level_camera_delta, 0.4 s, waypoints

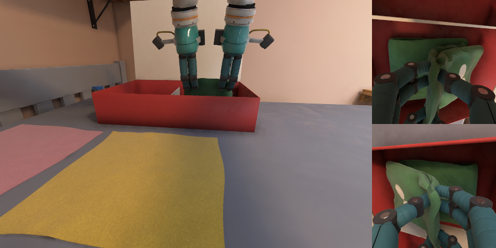R 109 68 461, -3 94 34, -15 33 -93, 2, tips 0 -10 143, 12 9 145, -12 9 145. L 16 68 476, 11 94 32, 9 -34 94, 4, tips 0 10 144, 12 -11 145, -12 -11 145. Base. Head 8 22. Camera 967, 0 37 93, 100 0 0

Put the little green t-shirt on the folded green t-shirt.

R499514485484499502498t500518490i500486494m500487494 L499515485485502502496t500482490i500514494m500515494 B500500500
